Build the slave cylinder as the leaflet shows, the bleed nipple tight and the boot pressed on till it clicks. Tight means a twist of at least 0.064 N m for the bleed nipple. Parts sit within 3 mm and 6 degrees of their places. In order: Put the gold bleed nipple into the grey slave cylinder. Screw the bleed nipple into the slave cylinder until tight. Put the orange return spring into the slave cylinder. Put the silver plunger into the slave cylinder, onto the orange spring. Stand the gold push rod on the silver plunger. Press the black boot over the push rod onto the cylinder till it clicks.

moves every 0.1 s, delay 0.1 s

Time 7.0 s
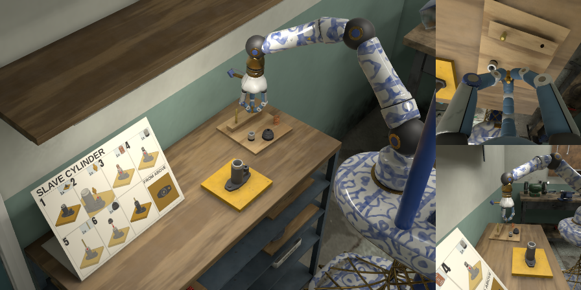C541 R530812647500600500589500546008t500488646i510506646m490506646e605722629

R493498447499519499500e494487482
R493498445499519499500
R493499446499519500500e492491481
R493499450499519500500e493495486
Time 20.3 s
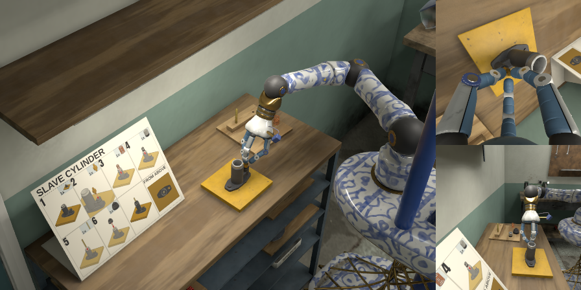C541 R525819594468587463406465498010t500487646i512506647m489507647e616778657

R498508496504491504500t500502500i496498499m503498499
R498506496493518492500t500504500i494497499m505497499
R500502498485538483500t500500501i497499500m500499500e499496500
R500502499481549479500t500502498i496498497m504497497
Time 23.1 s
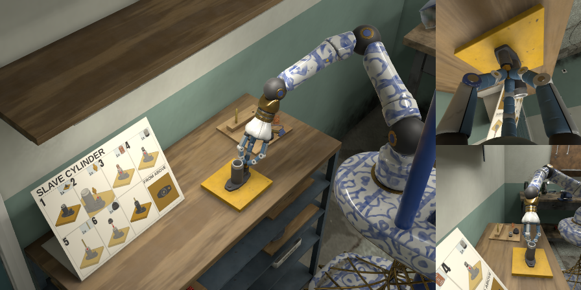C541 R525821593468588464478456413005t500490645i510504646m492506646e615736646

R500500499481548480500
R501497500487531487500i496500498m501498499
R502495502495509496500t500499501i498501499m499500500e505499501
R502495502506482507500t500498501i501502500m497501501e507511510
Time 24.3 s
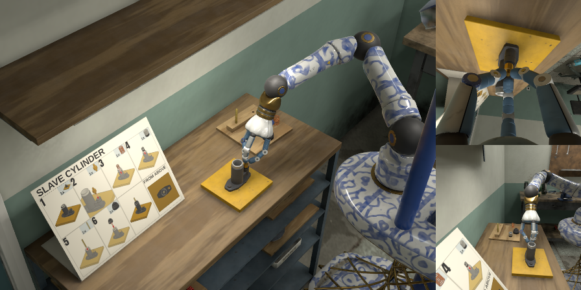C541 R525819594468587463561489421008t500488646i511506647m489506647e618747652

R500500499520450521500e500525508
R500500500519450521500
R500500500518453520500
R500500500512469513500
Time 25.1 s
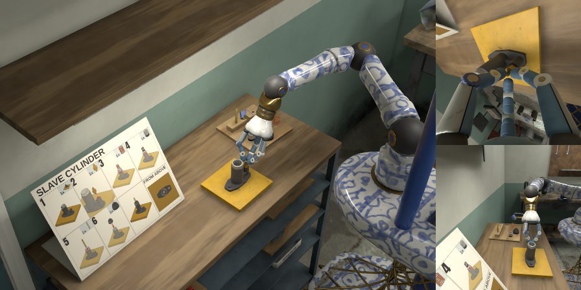C541 R525819594468588464594535503008t500488646i511506647m489506647e617760656

R501500500515459517500
R500500500519450521500
R500500499520450521500e497518502
R500500499520449522500
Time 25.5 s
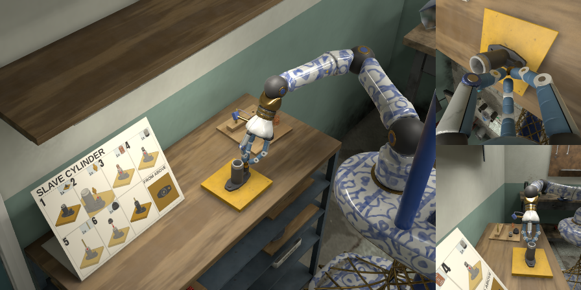C541 R525819594468587463566548557008t500488646i511506647m489506647e617764657

R500500500519449521500
R500500500519449521500
R500500500519450521500e499515501
R501500500519449522500
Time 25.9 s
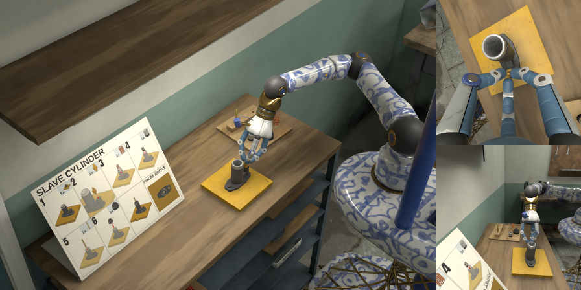C541 R525819594468587463484533593008t500488646i511506647m489506647e616772657

R500500500519449522500
R500500500520450521500
R500500500520450521500e498511500
R500500500519449521500
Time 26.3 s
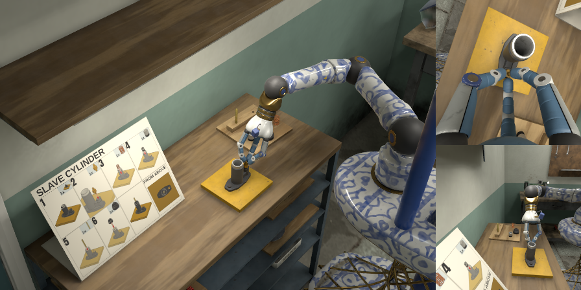C541 R525819594468588464420496560008t500488646i511506647m489506647e616776657

R500500500519449521500
R500500500520449522500e498509499
R500500499518453520500
R499504498512469513500
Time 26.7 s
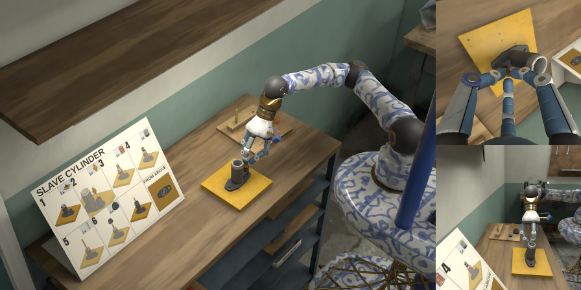C541 R525819594468587463407465497008t500488646i511506647m489506647e616779657

R497507497504491504500t500502500i498499500m503499500
R498506497493518492500t500505500i496498500m504498500
R499502498485539483500t500499500m501500500e499498500
R499502498481549479500t500501499i497498498m503497498
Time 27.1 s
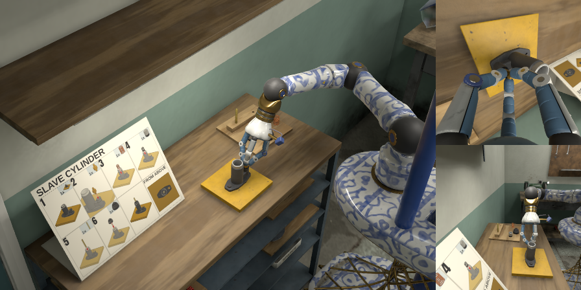C541 R525821593468588464405468506007t500489647i510505648m491508647e615780657

R500502499480551478500t500502499i495498497m504495497
R501502499480552478500t500503499e502493501
R501502499480552478500
R501501499480552478500e500495500
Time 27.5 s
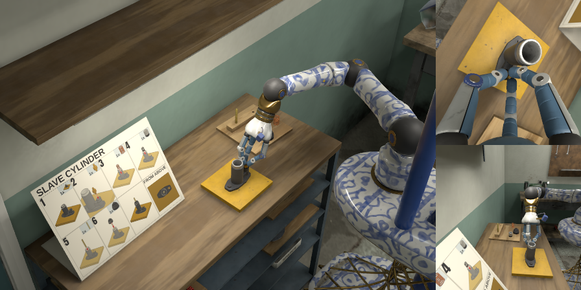C541 R524821593468588464425500566007t500490646i511503647m493512646e615777657

R501501499480551478500
R501502498480551478500
R501502498479552478500e502489500
R500501498479552478500e502490500
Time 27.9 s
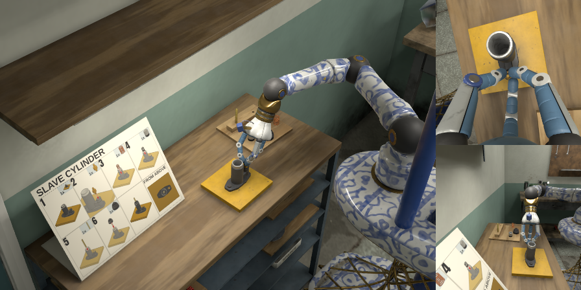C541 R524821594468588464493536593008t500488647i511503647m495513646e615774657

R500501498480552478500e499492499
R500500498480552478500
R500500498480552478500i496499498m502493498
R500501498479551479500
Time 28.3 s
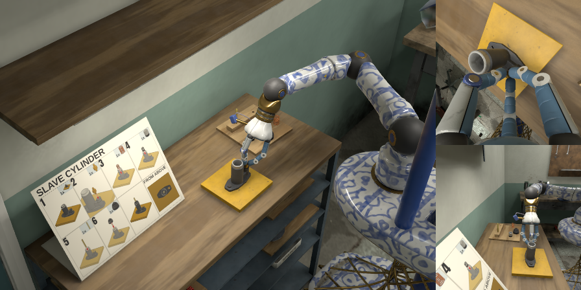C541 R525821593468588464566548558007t500488647i511503647m492508646e616769657

R500502498480551479500e500488498
R500501498480552478500
R500501498479552478500
R500501498479552478500e500484497
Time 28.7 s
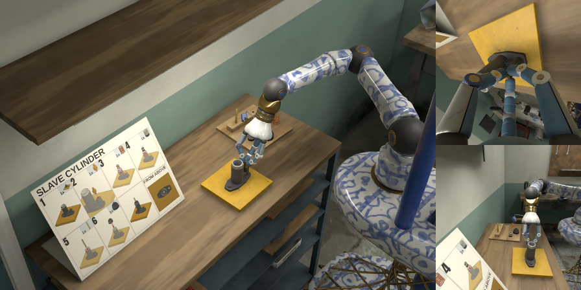C541 R524821593468588464595528485007t500489646i514498646m493508646e616763656

R500501498480552478500i492506499m501495499
R500500498480551478500
R500500498479551478500e499482494
R499500498479552479500
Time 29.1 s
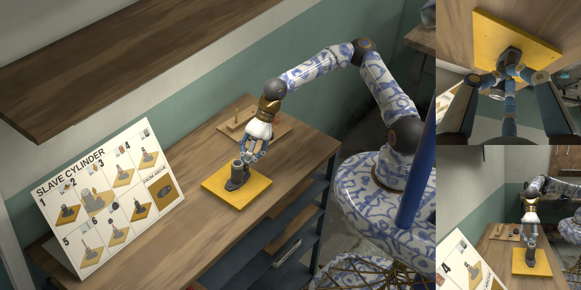C541 R525821593468588464562490422007t500490646i513497645m492508647e616755654

R498500498480552479500
R499500498480552478500i493502498m504495497e497478491
R499501499479552478500
R500502499479552479500
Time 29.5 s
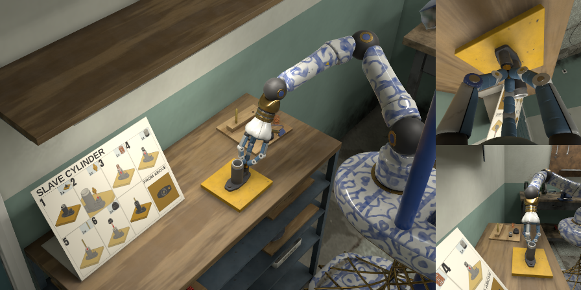C541 R525821594468588464478456413005t500490646i510504646m492507646e616744650

R500501498481548480500t500501500i496499499m502498499
R501498499487531487500t500500501i498499499m501500500
R501495501495510496500t500499500i501500500m499501500
R502495501506483507500
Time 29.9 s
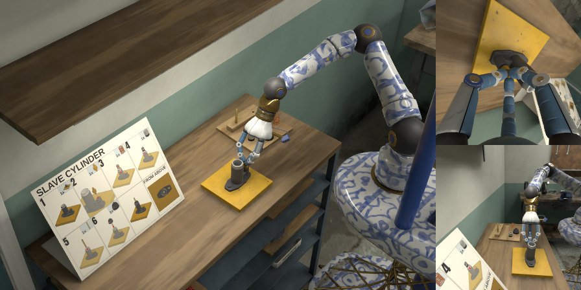C541 R525820594468587463436452440005t500489646i510504646m492506646e616737647

R501497501515462516500m499501500e505521513
R501500500519452520500t500499500i500501500m498500500
R500501500519450521500i500502500
R500500500520449521500t500499501
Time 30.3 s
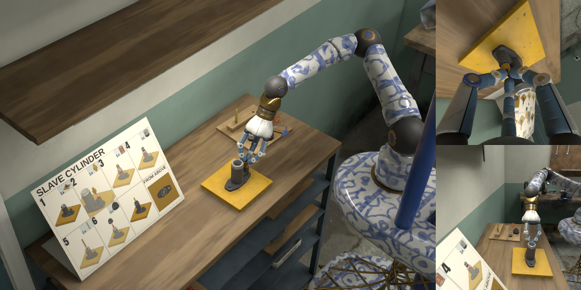C541 R525819594468587463497460408007t500489646i511505646m490507646e617746652

R500500500520449521500
R501500500520449521500e500524508
R501500500519450521500
R500500500519450521500
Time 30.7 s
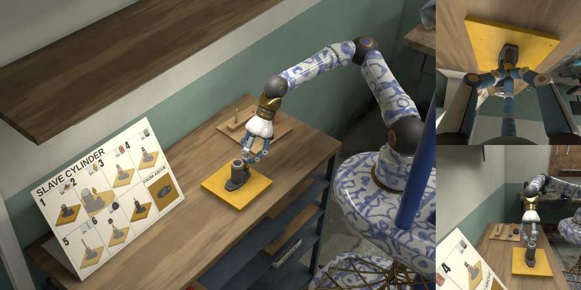C541 R525819594468587463568494427008t500488647i511506646m490507646e618756655

R500501499520449521500
R500501499520449522500e500519504
R501500500518453520500
R500499500511470513500
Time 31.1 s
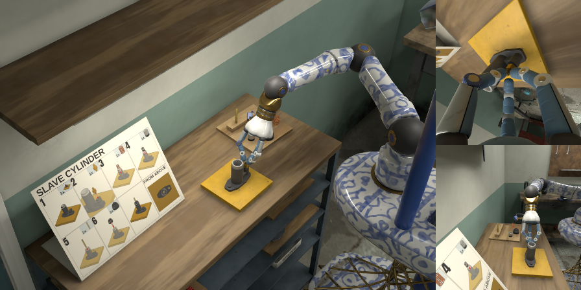C541 R525819594468587463595528484008t500488647i511506646m490507646e617762656

R500500500505488505500
hold
hold
R500500500507480508500e499509501
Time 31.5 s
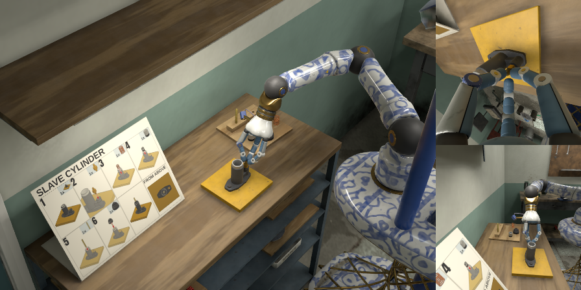C541 R525819594468588464593535504008t500488647i511506646m490507646e617764657

R500500499515460517500
R500500499519450521500e499517502
R501500500519450521500
R500500500519449521500
